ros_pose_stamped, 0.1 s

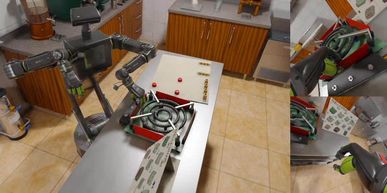R 441 -284 1167, 0 0 -100, 100 0 0, 24, tips 15 28 125, 23 66 125, 6 66 125, -10 40 66, -22 39 59. L 549 40 988, 6 6 -100, -92 -39 -8, 11, tips 15 -34 124, 23 -60 125, 6 -60 126, -10 -42 57, -22 -41 52. Base. Camera 1362 -596 1948, -58 49 -65, 63 78 3
right_pose: {position: {x: 0.4405, y: -0.2839, z: 1.1666}, orientation: {x: 0.708, y: 0.707, z: 0.000, w: 0.000}}
right_gripper: {position: 0.0236}
right_thumb: {thumb_x: 0.0153, thumb_y: 0.0275, thumb_z: 0.1246}
right_index: {index_x: 0.0234, index_y: 0.0661, index_z: 0.1250}
right_middle: {middle_x: 0.0063, middle_y: 0.0661, middle_z: 0.1251}
right_ring: {ring_x: -0.0097, ring_y: 0.0402, ring_z: 0.0657}
right_little: {little_x: -0.0215, little_y: 0.0393, little_z: 0.0594}
left_pose: {position: {x: 0.5488, y: 0.0403, z: 0.9876}, orientation: {x: -0.834, y: 0.550, z: -0.010, w: 0.042}}
left_gripper: {position: 0.0113}
left_thumb: {thumb_x: 0.0146, thumb_y: -0.0341, thumb_z: 0.1244}
left_index: {index_x: 0.0235, index_y: -0.0605, index_z: 0.1253}
left_middle: {middle_x: 0.0064, middle_y: -0.0603, middle_z: 0.1255}
left_ring: {ring_x: -0.0098, ring_y: -0.0417, ring_z: 0.0567}
left_little: {little_x: -0.0218, little_y: -0.0411, little_z: 0.0516}
base: {forward: 0.0000, left: 0.0000, turn_left: 0.000}

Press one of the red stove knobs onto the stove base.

right_pose: {position: {x: 0.4405, y: -0.2839, z: 1.1666}, orientation: {x: 0.707, y: 0.707, z: 0.000, w: 0.001}}
right_gripper: {position: 0.0239}
right_thumb: {thumb_x: 0.0145, thumb_y: 0.0272, thumb_z: 0.1247}
right_index: {index_x: 0.0234, index_y: 0.0662, index_z: 0.1249}
right_ring: {ring_x: -0.0097, ring_y: 0.0402, ring_z: 0.0658}
right_little: {little_x: -0.0214, little_y: 0.0393, little_z: 0.0594}
left_gripper: {position: 0.0176}
left_thumb: {thumb_x: 0.0147, thumb_y: -0.0308, thumb_z: 0.1244}
left_index: {index_x: 0.0234, index_y: -0.0635, index_z: 0.1254}
left_middle: {middle_x: 0.0064, middle_y: -0.0637, middle_z: 0.1256}
left_ring: {ring_x: -0.0098, ring_y: -0.0404, ring_z: 0.0630}
left_little: {little_x: -0.0213, little_y: -0.0401, little_z: 0.0566}
base: {forward: -0.0001, left: 0.0001, turn_left: 0.000}
